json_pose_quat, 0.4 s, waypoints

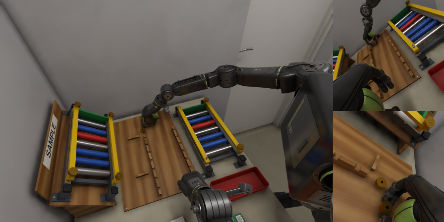R 670 -196 16, 0 0 -100, 91 42 0, 20, tips 15 31 123, 24 65 125, 6 65 124, -10 40 63, -21 39 57. L 352 164 150, 0 -1 -100, -58 81 -1, 35, tips 15 -22 124, 24 -72 125, 6 -72 125, -10 -40 66, -21 -39 59. Base. Camera 329 420 782, 26 -67 -70, -95 -31 -6
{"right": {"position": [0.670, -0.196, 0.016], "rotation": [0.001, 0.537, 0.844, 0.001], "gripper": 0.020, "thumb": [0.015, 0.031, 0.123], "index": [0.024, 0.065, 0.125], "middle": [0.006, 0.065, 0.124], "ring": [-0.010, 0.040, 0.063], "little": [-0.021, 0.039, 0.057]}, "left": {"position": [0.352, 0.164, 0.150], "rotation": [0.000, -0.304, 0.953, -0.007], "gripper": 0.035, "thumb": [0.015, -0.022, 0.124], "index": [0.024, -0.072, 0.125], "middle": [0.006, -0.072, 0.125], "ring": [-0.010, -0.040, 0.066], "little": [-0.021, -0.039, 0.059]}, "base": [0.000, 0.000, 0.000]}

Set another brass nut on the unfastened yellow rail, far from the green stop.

{"right": {"position": [0.618, -0.169, 0.054], "rotation": [0.002, 0.382, 0.924, 0.000], "gripper": 0.005, "thumb": [0.017, 0.048, 0.118], "index": [0.023, 0.055, 0.122], "middle": [0.006, 0.056, 0.121], "ring": [-0.010, 0.040, 0.059], "little": [-0.021, 0.039, 0.053]}, "left": {"position": [0.351, 0.164, 0.150], "gripper": 0.034}}
